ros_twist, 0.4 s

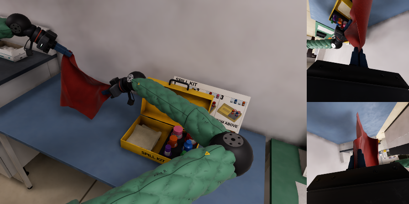R 775 21 1028, 0 83 -55, -100 0 0, 2. L 742 173 1209, 44 -67 -60, 84 54 0, 2. Base. Camera 84 -507 1634, 74 29 -61, 40 -91 6

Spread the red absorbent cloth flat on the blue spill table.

right_twist: {linear: {x: 0.120, y: -0.046, z: 0.078}, angular: {x: -0.90, y: 0.00, z: -0.02}}
right_gripper: {position: 0.001}
left_twist: {linear: {x: 0.134, y: 0.087, z: -0.123}, angular: {x: 0.07, y: 0.03, z: -0.52}}
left_gripper: {position: 0.000}
cmd_vel: {linear: {x: 0.000, y: 0.000}, angular: {z: 0.000}}
